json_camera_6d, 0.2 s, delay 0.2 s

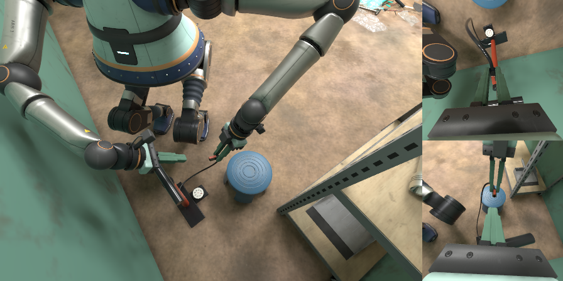R -91 56 613, 69 10 72, 35 83 -44, 0. L 24 53 689, -38 57 73, 38 82 -43, 13. Camera 1117, -3 -46 -89
{"right": {"position": [-0.091, 0.056, 0.613], "rotation": [0.636, -0.557, -0.534, 0.349, 0.825, -0.444], "gripper": 0.000}, "left": {"position": [0.024, 0.053, 0.689], "rotation": [0.842, -0.113, 0.528, 0.382, 0.815, -0.435], "gripper": 0.013}}

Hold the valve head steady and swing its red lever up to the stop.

{"right": {"position": [-0.091, 0.056, 0.613], "rotation": [0.637, -0.557, -0.534, 0.349, 0.825, -0.444], "gripper": 0.000}, "left": {"position": [-0.020, 0.046, 0.644], "rotation": [0.831, -0.053, 0.554, 0.350, 0.823, -0.448], "gripper": 0.000}}
